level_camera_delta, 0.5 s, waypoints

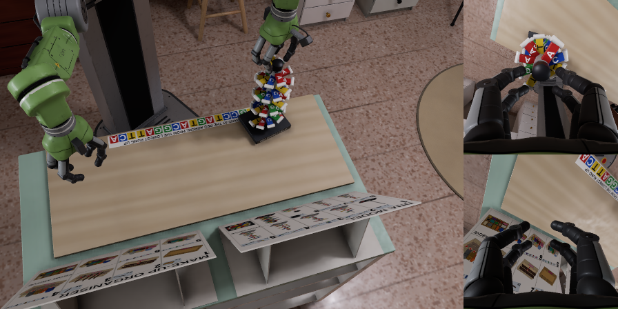R -282 801 422, 4 100 -3, 66 0 75, 33, tips 19 -24 146, 18 24 147, -18 24 147, -18 -24 146. L 153 773 730, 0 100 0, -73 0 -68, 47, tips 18 31 146, 18 -32 146, -18 -29 146, -18 29 147. Base. Camera 1063, 5 87 50, 100 -6 0

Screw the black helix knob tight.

R500500500500500500499t500500500i500499499m500500500r500500500 L483498513500500500495t500498500i500503500m500500500r500500500 B500500500
